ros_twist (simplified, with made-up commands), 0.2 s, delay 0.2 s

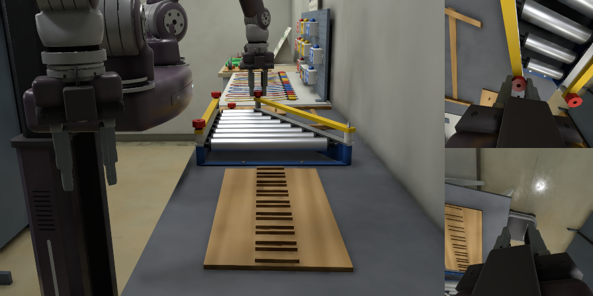R 101 -444 147, 0 0 -100, -92 -40 0, 40. L 298 446 106, 0 0 -100, -99 -17 0, 29. Base. Camera 315 -929 325, -9 95 -28, 100 9 -3

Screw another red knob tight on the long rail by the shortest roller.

right_twist: {linear: {x: 0.000, y: 0.000, z: 0.000}, angular: {x: 0.00, y: 0.00, z: 0.00}}
right_gripper: {position: 0.040}
left_twist: {linear: {x: 0.000, y: 0.000, z: 0.000}, angular: {x: 0.00, y: 0.00, z: -0.95}}
left_gripper: {position: 0.000}
cmd_vel: {linear: {x: 0.000, y: 0.000}, angular: {z: 0.00}}
